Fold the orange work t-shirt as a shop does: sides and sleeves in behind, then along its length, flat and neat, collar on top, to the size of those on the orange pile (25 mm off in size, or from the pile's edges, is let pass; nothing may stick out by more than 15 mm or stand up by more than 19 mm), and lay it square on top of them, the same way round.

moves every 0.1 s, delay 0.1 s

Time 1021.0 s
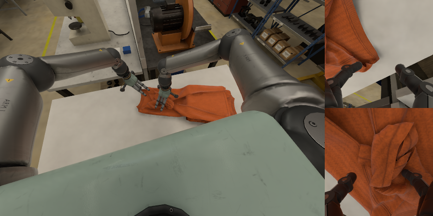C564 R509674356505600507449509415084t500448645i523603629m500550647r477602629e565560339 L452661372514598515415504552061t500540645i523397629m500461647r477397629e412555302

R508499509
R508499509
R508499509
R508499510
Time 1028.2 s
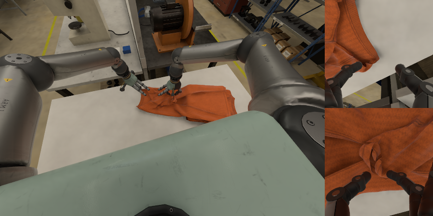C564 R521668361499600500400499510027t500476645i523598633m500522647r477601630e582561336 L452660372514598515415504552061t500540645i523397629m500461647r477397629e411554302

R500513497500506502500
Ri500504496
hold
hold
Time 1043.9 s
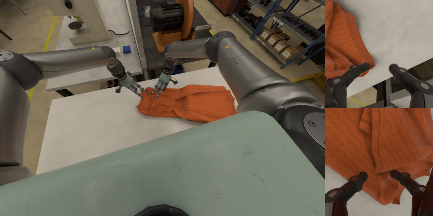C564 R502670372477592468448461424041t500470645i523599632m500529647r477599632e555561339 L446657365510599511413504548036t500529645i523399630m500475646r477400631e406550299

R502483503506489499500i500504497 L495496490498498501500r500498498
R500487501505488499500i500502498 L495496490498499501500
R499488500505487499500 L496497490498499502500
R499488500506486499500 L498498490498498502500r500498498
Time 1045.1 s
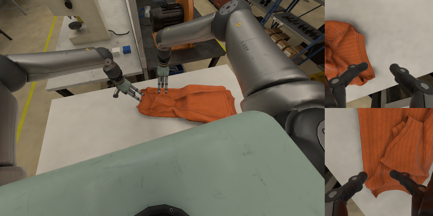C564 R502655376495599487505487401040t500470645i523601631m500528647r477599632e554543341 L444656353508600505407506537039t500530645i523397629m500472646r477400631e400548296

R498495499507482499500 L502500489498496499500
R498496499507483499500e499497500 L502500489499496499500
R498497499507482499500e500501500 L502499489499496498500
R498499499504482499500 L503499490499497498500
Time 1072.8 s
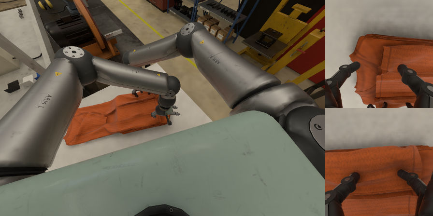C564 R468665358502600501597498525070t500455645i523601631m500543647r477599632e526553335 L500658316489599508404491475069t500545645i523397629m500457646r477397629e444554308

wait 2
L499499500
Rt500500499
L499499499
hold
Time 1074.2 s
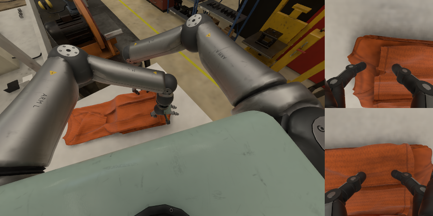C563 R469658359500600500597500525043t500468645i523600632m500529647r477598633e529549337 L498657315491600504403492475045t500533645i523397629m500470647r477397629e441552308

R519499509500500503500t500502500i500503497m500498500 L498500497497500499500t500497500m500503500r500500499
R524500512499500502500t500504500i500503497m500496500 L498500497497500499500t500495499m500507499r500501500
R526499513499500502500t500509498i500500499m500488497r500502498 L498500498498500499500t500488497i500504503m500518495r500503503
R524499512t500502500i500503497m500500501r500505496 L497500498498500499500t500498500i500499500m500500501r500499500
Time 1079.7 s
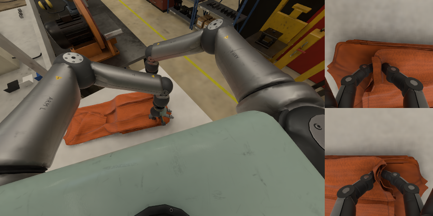C563 R479665367485599496596516524003t500490646i523602629m500511648r477603629e547554340 L491665313485599496404485476004t500513646i523398629m500492648r477397629e440558308

Rt500515493i500494505m500479489r500494505 Lt500484493i500506505r500506505
Rt500516493i500494505m500478489r500494505 Li500506505r500506505
Rt500515493i500494505r500494505 Li500507505r500506505
Ri500494505r500494505 Li500507504r500507505
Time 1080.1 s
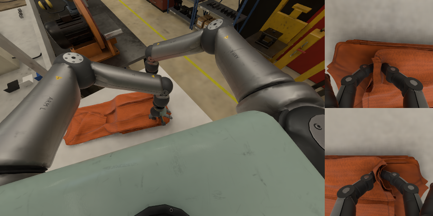C563 R479665367485599496596516524001t500491646i523598633m500510647r477598633e547554340 L491665313485599496404485476002t500512646i523405635m500492647r477404635e440558308

Ri500493505r500493505 Li500507504
R500500499i500493504r500493505 L499500499i500507504
R498496498i500493504r500493504 L497496498i500507504r500504503
R495491498i500493504r500493504 L496491498i500507504r500504503e497490501
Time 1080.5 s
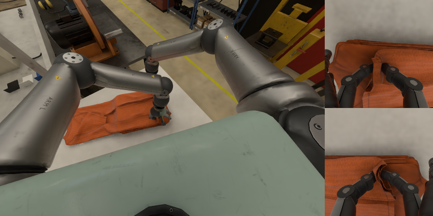C563 R479665367485599496596516524001t500491646i523590639m500510647r477593637e547554340 L491665313485599496404485476002t500512646i523413640m500492647r477408638e439557308

R493486497i500493504r500493504 L496487499i500507503e501481502
R494484496t500513494i500493504m500481491r500493504 L496484499r500501500e501478502
R494483496i500494503r500493504 L496482497e498482502
R493483497500500501500m500480491 L496482497i500501501r500499499
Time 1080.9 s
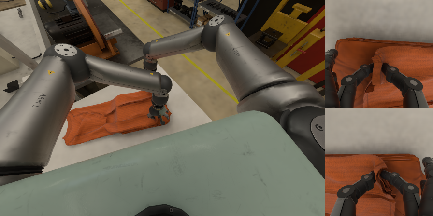C564 R477660366485599496596516524001t500491646i523582643m500510647r477585642e547551340 L490660313485599496404485476002t500512646i523421644m500492647r477412641e439551308

R493481497500500502500m500480490 L495482498500500499500e492481500
R494481498500500502500t500514493m500479490 L493481499500500498500e493475498
R494480498499500503500i500499500e503491501 L493481498e490478498
R494479496499500503500 L493480497501500498500
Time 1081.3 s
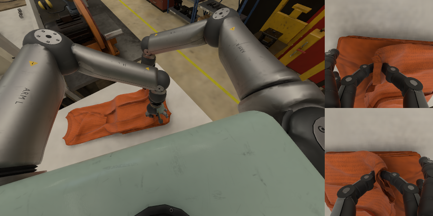C564 R474651365482598496595518524001t500491646i523579645m500510647r477580645e549545341 L487650313487599497404486476002t500512646i523422645m500492647r477416643e435539307

R493476498499500504500t500515493m500478489 L492478497501500498500
R493480496499500504500 L491480496500500498500
R492479497499500504500 L491479497500500498500
R491479497499500504500 L490480497500500498500
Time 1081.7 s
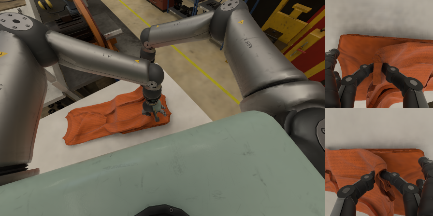C564 R471643364476597495594524524001t500491646i523578645m500510647r477580645e552541341 L484642312490599497404490476002t500512646i523422645m500492647r477416643e427534306

R491479496499500504500 L489479497501500498500
R490479495499500504500 L488480496
R489480495499500504500 L488481496500500498500e483485492
R488481496499500504500 L488482496500500498500e484479490
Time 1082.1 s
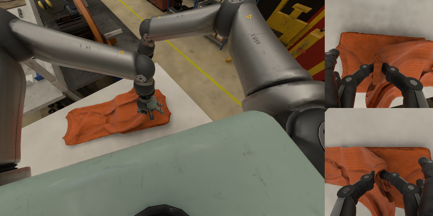C564 R467635363471596493593529523001t500491646i523578645m500510647r477580645e553539340 L480634311492600498403492476002t500512646i523422645m500492647r477416643e421530303

R488481496499500504500 L487482496e486475489
R489483495499499503500 L487483495500500499500e485481489
R488483496499500503500 L487483496500500498500e481486488
R487485496499500503500 L488484496501500498500
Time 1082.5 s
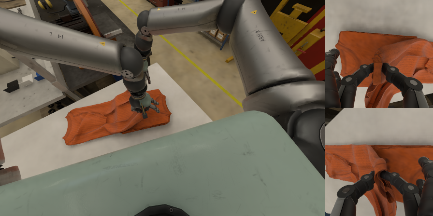C564 R461626362466594491591535523001t500491646i523578645m500510647r477580645e553536340 L474626310496600499403495476002t500512646i523422645m500492647r477416643e413519298

R488485496499500503500 L488486496
R488486495499500503500 L487487496500500499500
R489487495500500503500 L488488496500500498500
R489489495500500502500 L489488496
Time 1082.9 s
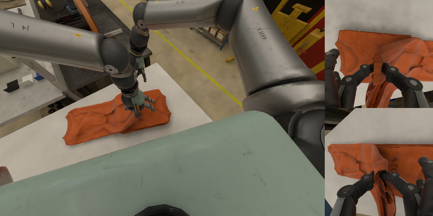C564 R457621361462592490589539522001t500491646i523578645m500510647r477580645e552535340 L469621309498600499403498476002t500512646i523422645m500492647r477416643e407516294

R490489496499500502500 L489489496
R491491496499500502500 L491491496500500499500
R495494498 L495495498
hold
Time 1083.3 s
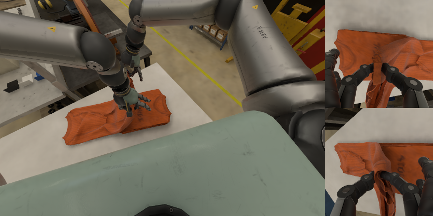C563 R452616359459591490588542522001t500491646i523578645m500510647r477580645e550534340 L465616307500600500403500476002t500512646i523422645m500492647r477416643e401514290

hold
hold
hold
hold
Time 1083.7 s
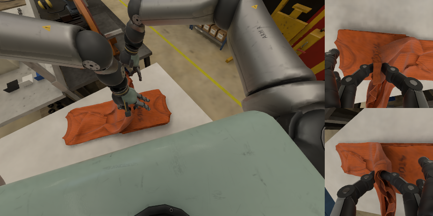C564 R452616360459591490588542522001t500491646i523578645m500510647r477580645e550534340 L464616307500600500403500476002t500512646i523422645m500492647r477416643e400514289

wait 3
L501499499
R502499500 L502499500 B500500501
R504499501 L503499501 B499500503
R506499502500501500500 L503499501501501500500 B499500506
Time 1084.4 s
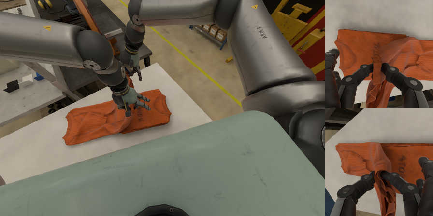C563 R452616360459591490588542522001t500491646i523578645m500510647r477580645e550534340 L464616308500600500403500476002t500512646i523422645m500492647r477416643e400514289

R507499502500502500500 L504499502501502500500 B499500508
R508499503501502500500 L505499503500502500500 B498500509
R510499504501502500500 L506500504500502500500 B498499510
R512499505500502500500 L507500503500502500500 B498499512
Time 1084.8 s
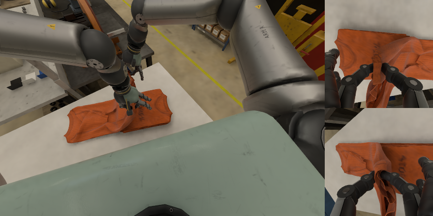C564 R455616362459591491589542520001t500491646i523578645m500510647r477580645e554534340 L466616309500600500402500478002t500512646i523422645m500492647r477416643e403514290

R514499506500503500500 L509499504500503500500 B498500514
R515500506500503500500 L509499506500503500500 B497500516
R515499506500503500500 L509499506500503500500 B497500517
R516499507500504500500 L510499506500503500500 B496499519
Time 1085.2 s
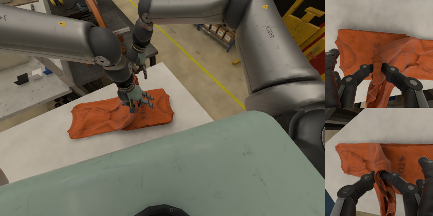C564 R460616364459591493589542517001t500491646i523578645m500510647r477580645e558534340 L469616312500600500402500482002t500512646i523422645m500492647r477416643e405514292

R518499508500504500500 L511499506501504500500e512498505 B496499520
R520499507500504500500 L512500506501504500500e512498505 B496500520
R521499508500504500500 L512499507500504500500 B496500521
R520499508500504500500 L512499507500505500500 B496499522
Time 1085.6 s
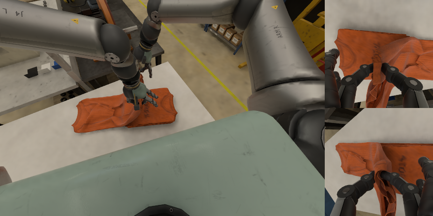C564 R468616368458591495590542511001t500491646i523578645m500510647r477580645e564534340 L474616315500600500401500487002t500512646i523422645m500492647r477416643e410513294

R521499508500505500500 L513499507500505500500 B496499524
R522499507500505500500 L514500506500504500500 B496500524
R523499507500505500500 L514500507500504500500 B496500524
R523499506500504500500 L514499506501505499500 B496499524
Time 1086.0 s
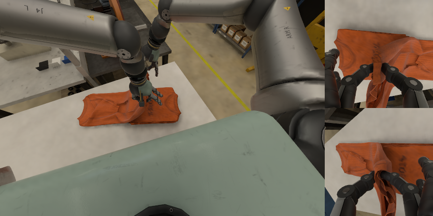C564 R478616372458591498591542504001t500491646i523578645m500510647r477580645e574535338 L480616319500600500400500495002t500512646i523422645m500492647r477416643e417514296

R523499506500504500500 L514499506501505499500 B496499524
R524499506500505500500 L515499506500505500500 B495499525
R523499506500505500500e516497495 L515499505500505500500 B495500524
R523499505500504500500e514496495 L514499505500504500500 B496500524
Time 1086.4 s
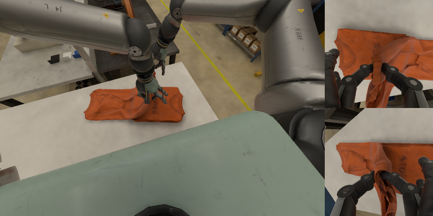C564 R489616376458591501590542498001t500491646i523578645m500510647r477580645e582534336 L487616322500600500400500503002t500512646i523422645m500492647r477416643e423514298

R521498504500504499500e513500496 L513499505500504500500 B496499523
R520499504500505499500e515502495 L512500505500504500500 B496499522
R520500503500504500500 L513500504501504500500 B496499521
R520499502500504500500 L513499503501504500500 B497500520
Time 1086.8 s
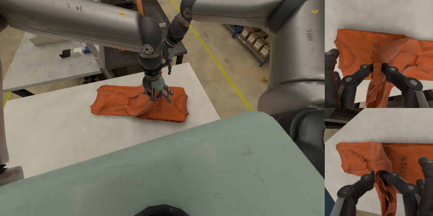C564 R498616378458591504590542492001t500491646i523578645m500510647r477580645e589534333 L493616325500600500400500509002t500512646i523422645m500492647r477416643e430514300

R518498502500504500500 L511498502500504500500 B497500519
R517499502500503500500 L510499502500504499500 B497500518
R516499501500503500500 L509499503500503499500 B496499517
R515499500500503500500 L509499502500503500500e513498501 B497499516
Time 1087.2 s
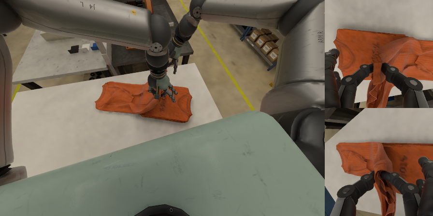C564 R505616380458591506590542487001t500491646i523578645m500510647r477580645e594535331 L497616326500600500401500514002t500512646i523422645m500492647r477416643e434514301

R514499500501503500500 L509499501 B497500514
R512499500 L508499501501502500500 B498500512
R509499500500502499500 L505500500500502500500 B498500511
R507499500 L504499500500502500500 B499500509
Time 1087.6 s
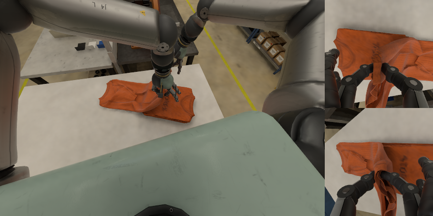C563 R512616380458591508589542484001t500491646i523578645m500510647r477580645e599535329 L502616328500600500402500518002t500512646i523422645m500492647r477416643e438514301

R506499500500502500500 L503500500 B499500507
R504499499 L502499500500501500500 B499499505
R502499499 L502499499 B499500503
hold
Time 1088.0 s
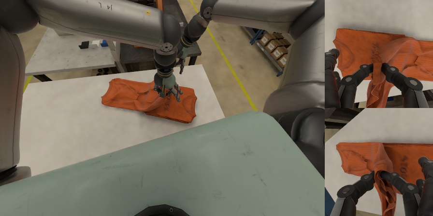C564 R515616381459591509589542482001t500491646i523578645m500510647r477580645e601536327 L504616328500600500402500520002t500512646i523422645m500492647r477416643e441514302

R500499498
hold
hold
hold
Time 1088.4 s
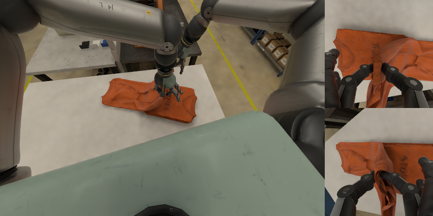C564 R515616381459591509589542482001t500491646i523578645m500510647r477580645e601536327 L504616328500600500402500520002t500512646i523422645m500492647r477416643e440514302

hold
hold
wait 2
B501501500
B504507500
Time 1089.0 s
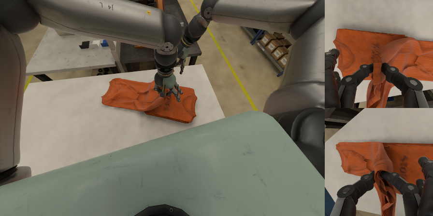C564 R515616381459591509589542482001t500491646i523578645m500510647r477580645e601536327 L504616328500600500402500520002t500512646i523422645m500492647r477416643e440514302

B509517500
B514526500
B519535500
B523544500
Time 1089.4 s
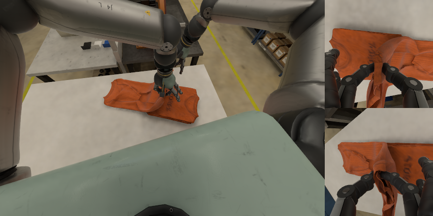C563 R514616381458590509589543482001t500491646i523578645m500510647r477580645e598536328 L502616329499600500402499520002t500512646i523422645m500492647r477416643e438514302

B527551500
B529554500
B531556500
B531557500
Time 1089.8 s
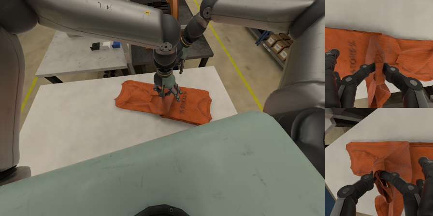C564 R515616381459591509589542482001t500491646i523578645m500510647r477580645e598536328 L503616328500600500402500520002t500512646i523422645m500492647r477416643e437514303

B531558500
B531557500
B529554500
B526548500
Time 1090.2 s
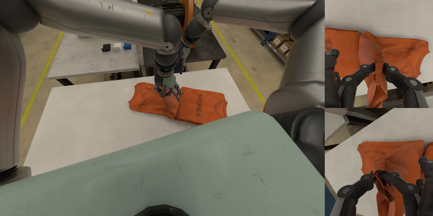C564 R515616381459591509589542482001t500491646i523578645m500510647r477580645e598536328 L504616328500600500402500520002t500512646i523422645m500492647r477416643e437514302

B522541500
B518533500
B513525500
B508514500
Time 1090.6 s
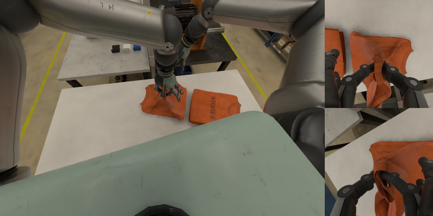C564 R516616380459591509589542482001t500491646i523578645m500510647r477580645e603536327 L504616328500600500402500520002t500512646i523422645m500492647r477416643e442514301

hold
hold
B500500500
hold
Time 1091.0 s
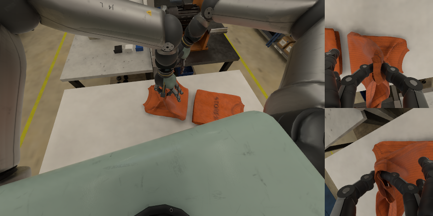C564 R515616380459591509589542482001t500491646i523578645m500510647r477580645e602536327 L504616328500600500402500520002t500512646i523422645m500492647r477416643e441514302

hold
hold
hold
hold
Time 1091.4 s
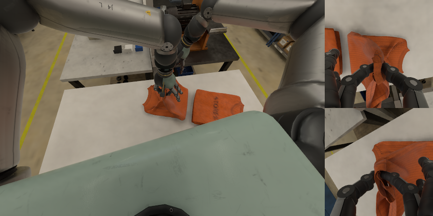C564 R515616381459591509589542482001t500491646i523578645m500510647r477580645e601536327 L503616328500600500402500520002t500512646i523422645m500492647r477416643e440514302

hold
hold
hold
hold
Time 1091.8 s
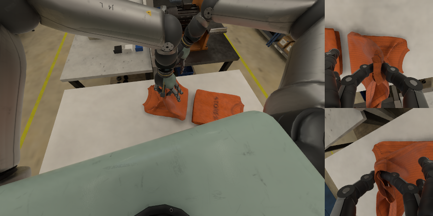C564 R515616381459591509589542482001t500491646i523578645m500510647r477580645e601536327 L504616328500600500402500520002t500512646i523422645m500492647r477416643e440514302

R504496497500500499500 L503497498500500498500
R511494496500500498500 L509495497499500495500
R516492496500501497500 L513493495499500494500
R517492495499501497500 L514493495499501494500
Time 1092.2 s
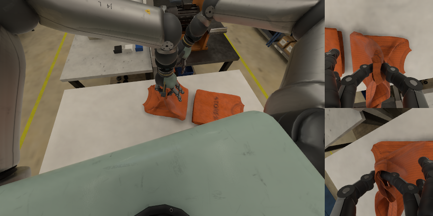C564 R518615380461591509590540481001t500491646i523578645m500510647r477580645e604535325 L506615328504600499402504520002t500512646i523422645m500492647r477416643e439515302

R518492495499500497500 L515493495499501493500
R519492495499500496500 L516492496499500492500
R520491494499500496500 L517492495499500491500
R521491494499500496500 L518492494498501492500
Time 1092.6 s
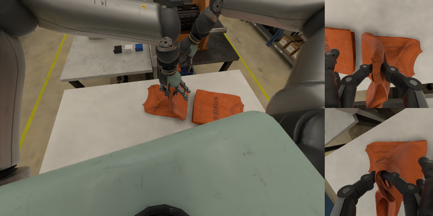C564 R527612378465593508591536480001t500491646i523578645m500510647r477580645e607533323 L514612327515599497403515521002t500511645i523422645m500492647r477415643e436517303

R522490494499501496500 L520492494498501492500
R523490494499500496500 L521491494498500491500
R523492494499500495500 L520491494498500491500
R522493494499500495500 L521492494498500491500
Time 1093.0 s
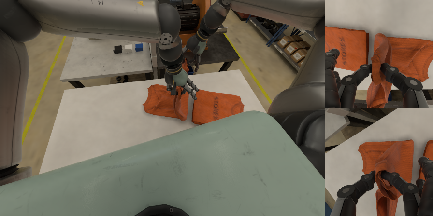C564 R536608377470595507593531480001t500491646i523578645m500510647r477580645e610532320 L522609325525597494406526521002t500511645i523422645m500492648r477415643e436519303

R522494494499500496500 L521493494499500491500
R522495494499500496500e506492493 L520495494499500491500e500508502
R522495494499500496500e504488493 L520496494498500492500
R521495494500500496500e505492493 L520496493498500492500
